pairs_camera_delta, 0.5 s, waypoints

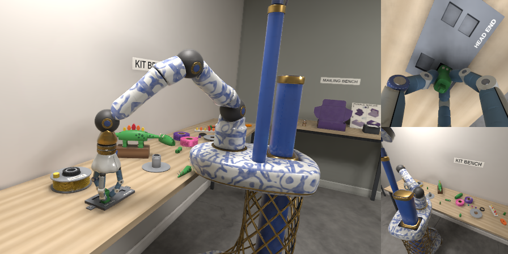R -284 226 800, -9 97 21, 88 18 -44, 18, tips 0 -19 146, 15 8 146, -14 7 146. Base. Camera 434, 6 -98 -20

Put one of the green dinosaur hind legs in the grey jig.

position x=+0 y=+1 z=+0 rotation rx=+0.2 ry=-0.1 rz=+0.5 grip=-15 thumb thumb_x=+0 thumb_y=+16 thumb_z=-8 index index_x=-18 index_y=-11 index_z=-11 middle middle_x=+16 middle_y=-12 middle_z=-9 | base forward=+0 left=+0 turn_left=+0.0
